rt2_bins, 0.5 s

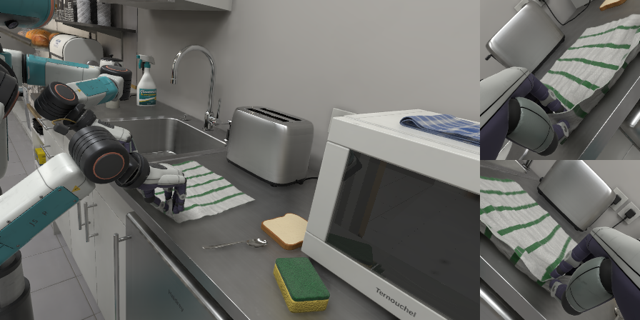R 337 -396 949, 27 8 -96, 92 27 28, 0, tips 15 44 119, 20 57 122, 4 53 122, -12 50 120, -27 52 107. L 319 -160 949, 23 -7 -97, -93 29 -24, 0, tips 14 -44 119, 21 -56 121, 4 -55 120, -13 -52 119, -28 -55 107. Camera 83 -933 1289, 59 73 -35, 80 -59 13

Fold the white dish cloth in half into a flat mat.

0 135 129 134 127 133 128 255 128 128 128 128 128 128 128 128 128 128 128 128 128 128 128 135 127 133 129 131 128 255 128 128 128 128 128 128 128 128 128 128 128 128 128 128 128
